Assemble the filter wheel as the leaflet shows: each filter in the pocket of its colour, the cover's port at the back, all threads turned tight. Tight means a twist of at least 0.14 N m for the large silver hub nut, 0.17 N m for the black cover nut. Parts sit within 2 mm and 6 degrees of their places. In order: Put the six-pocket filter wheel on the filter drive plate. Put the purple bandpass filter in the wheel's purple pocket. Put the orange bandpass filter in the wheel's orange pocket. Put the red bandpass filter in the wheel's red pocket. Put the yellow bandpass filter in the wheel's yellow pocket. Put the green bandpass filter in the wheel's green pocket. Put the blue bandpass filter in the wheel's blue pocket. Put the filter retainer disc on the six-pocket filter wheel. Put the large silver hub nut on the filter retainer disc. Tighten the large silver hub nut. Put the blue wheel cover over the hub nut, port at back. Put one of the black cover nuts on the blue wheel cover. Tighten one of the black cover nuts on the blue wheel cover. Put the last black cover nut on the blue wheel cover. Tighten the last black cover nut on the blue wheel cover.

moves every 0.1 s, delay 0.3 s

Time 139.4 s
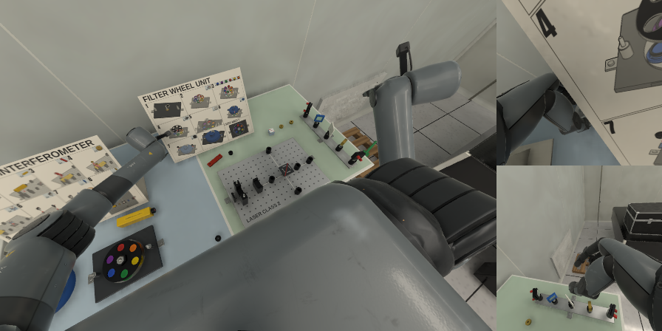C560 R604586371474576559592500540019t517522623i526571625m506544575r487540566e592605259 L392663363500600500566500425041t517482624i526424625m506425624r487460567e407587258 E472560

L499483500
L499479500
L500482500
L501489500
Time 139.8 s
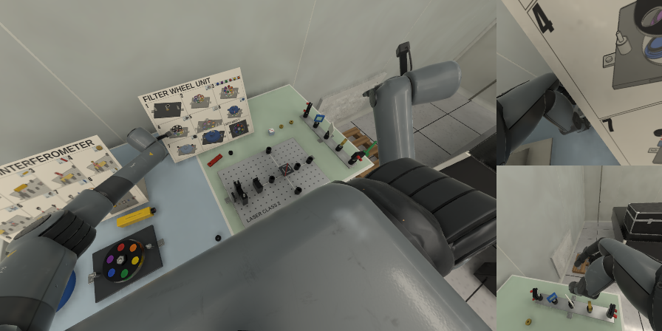C560 R604586371474576559592500540019t517522623i526571625m506544575r487540566e592605259 L392661363499600500566500425041t517482624i526424625m506425624r487460567e405586257 E472560

hold
hold
hold
L500491500e494494499
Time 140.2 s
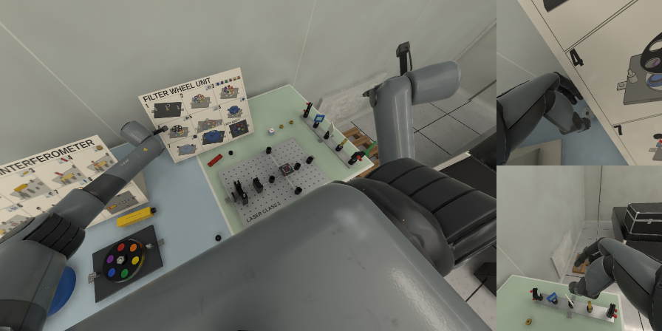C560 R604586371474576559592500540019t517522623i526571625m506544575r487540566e592605260 L393654363499600500566500425041t517482624i526424625m506425624r487460567e403585257 E472560

L499484499
L498491493
L497504487
L498513489
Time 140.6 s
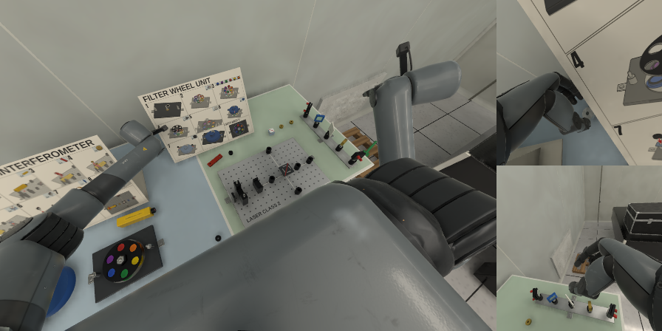C560 R604586371474576559592500540019t517522623i526571625m506544575r487540566e593605259 L392652363499600500566501425041t517482624i526424625m506425624r487460567e401583256 E472560

L499514495
L500510499
hold
hold
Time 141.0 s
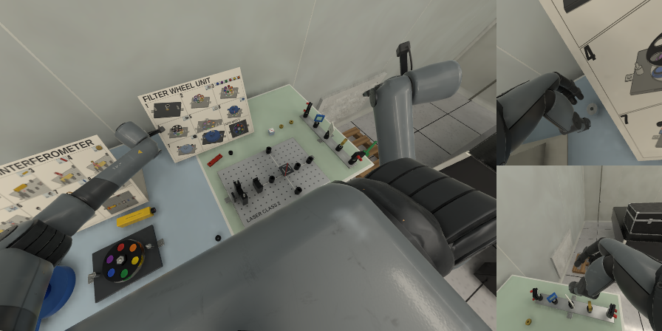C560 R604586371474576559592500540019t517522623i526571625m506544575r487540566e593605260 L392654360499600500566500425041t517482624i526424625m506425624r487460567e400585253 E472560

hold
L501504504
L502509509
L503512511
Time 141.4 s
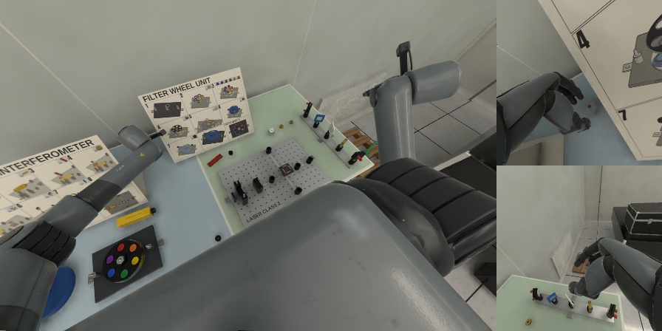C560 R604586371474576559592500540019t517522623i526571625m506544575r487540566e592605259 L391656359500600500566500425041t517482624i526424625m506425624r487460567e400585253 E472560

L502512508
L501511504
L500509501
L500505499
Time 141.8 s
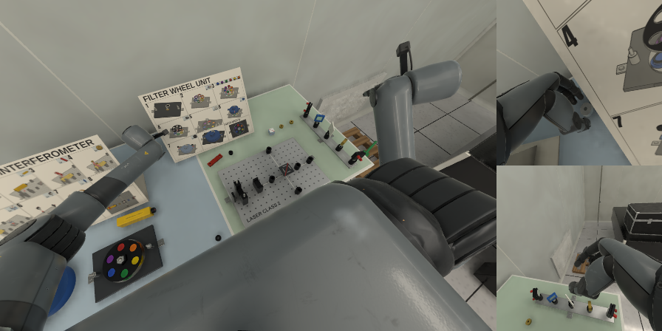C560 R604586371474576559592500540019t517522623i526571625m506544575r487540566e593605259 L392660363500600500566500425041t517482624i526424625m506425624r487460567e405586257 E472560

L500502499
hold
hold
L500492500
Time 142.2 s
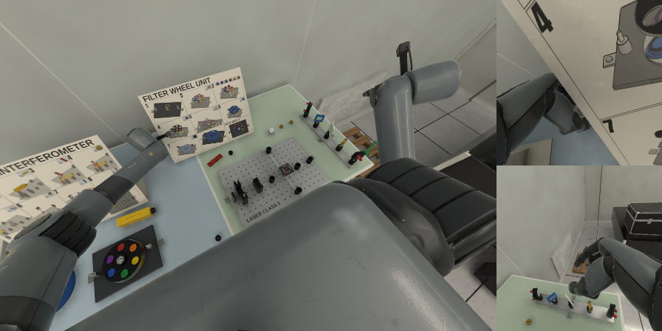C560 R604586371474576559592500540019t517522623i526571625m506544575r487540566e593605260 L393663363500600500566500425041t517482624i526424625m506425624r487460567e407587258 E472560

L500483500
L500479500
L500482500
L500489500e494493499
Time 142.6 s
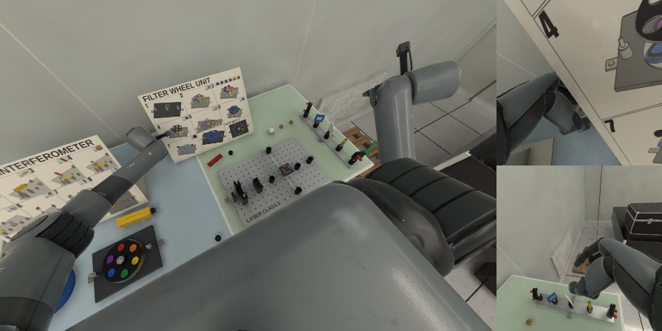C560 R604586371474576559592500540019t517522623i526571625m506544575r487540566e593605259 L393659363500600500566500425041t517482624i526424625m506425624r487460567e405586257 E472560

hold
hold
hold
L500491500
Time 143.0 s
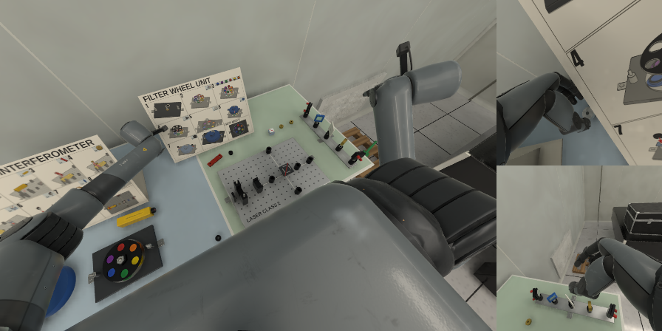C560 R604586371474576559592500540019t517522623i526571625m506544575r487540566e592605259 L392654363499600500566500425041t517482624i526424625m506425624r487460567e403584257 E472560

L500484499
L499491493
L497504488
L497513490
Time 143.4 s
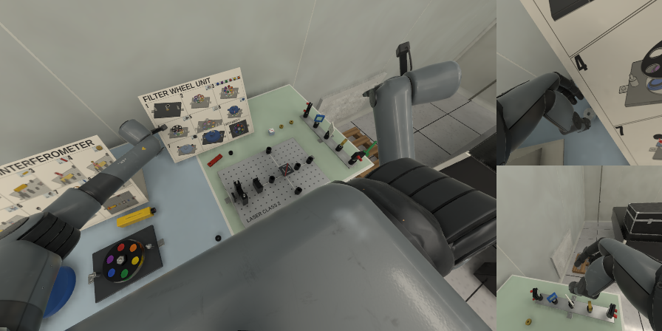C560 R604586371474576559592500540019t517522623i526571625m506544575r487540566e592605259 L392651363500600500566500425041t517482624i526424625m506425624r487460567e401583256 E472560

L498514495
L500510498
hold
hold
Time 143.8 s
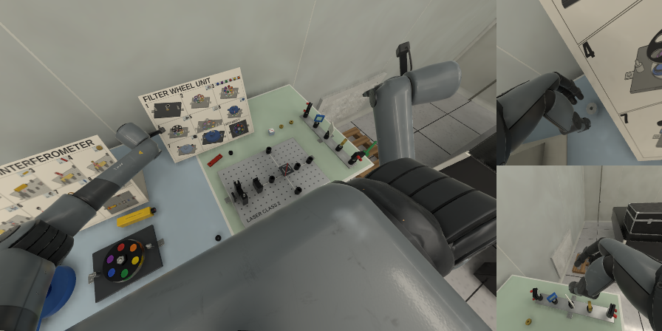C560 R604586371474576559592500540019t517522623i526571625m506544575r487540566e593605260 L392655360500600500566500425041t517482624i526424625m506425624r487460567e400585253 E472560

hold
L501505505
L502510510
L503512510
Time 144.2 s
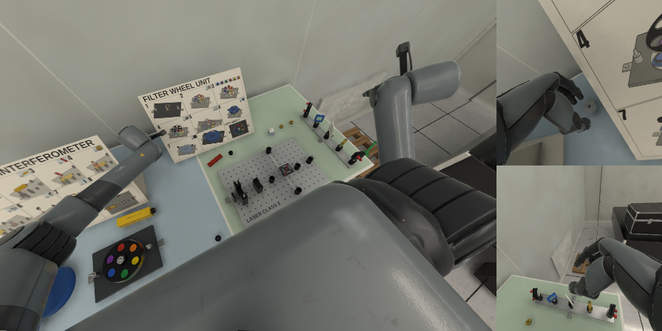C560 R604586371474576559592500540019t517522623i526571625m506544575r487540566e592605259 L392656359500600500566500425041t517482624i526424625m506425624r487460567e400585253 E472560

L502511507
L501510504
L500509501
L500506500
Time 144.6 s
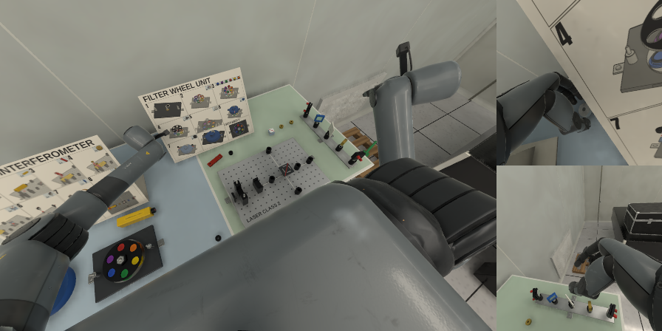C560 R604586371474577559592500540019t517522623i526571625m506544575r487540566e592605259 L392661363500600499566500425041t517482624i526424625m506425624r487460567e405586257 E472560

hold
hold
L500492500
L499483499
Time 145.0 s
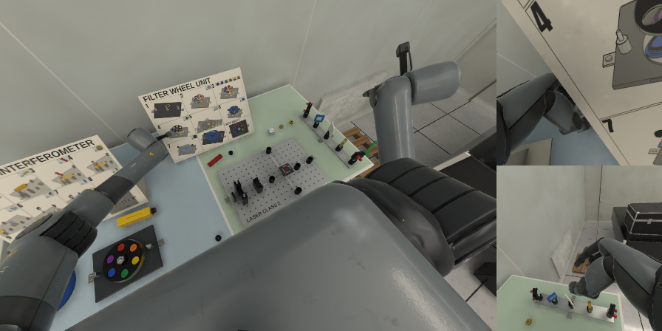C560 R604586371474576559592500540019t517522623i526571625m506544575r487540566e592605260 L393663364500600500566500425041t517482624i526424625m506425624r487460567e407587259 E472560

L499479500
L500482500e491492498
L501489500
hold
